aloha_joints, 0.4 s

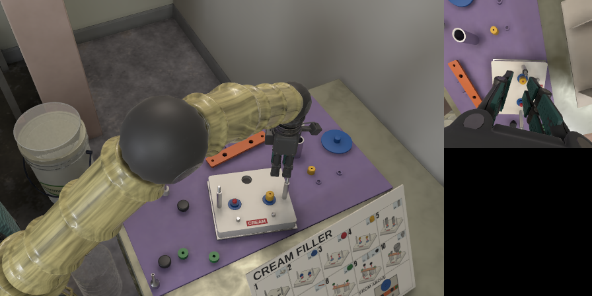R joints 154 28 -2 101 -30 -53 64, 710 -449 173, 0 0 -100, -86 -51 0, 30. Torso joints 519. Base. Camera 26 -761 1132, 51 38 -77, 59 -81 0
[2.686, 0.481, -0.027, 1.764, -0.528, -0.930, 1.120, 0.27, 0.519, 0.000, 0.000, 0.000]

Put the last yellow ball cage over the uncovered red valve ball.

[2.520, 0.481, 0.036, 1.564, -0.501, -0.971, 1.088, 0.34, 0.519, 0.000, 0.000, -0.001]
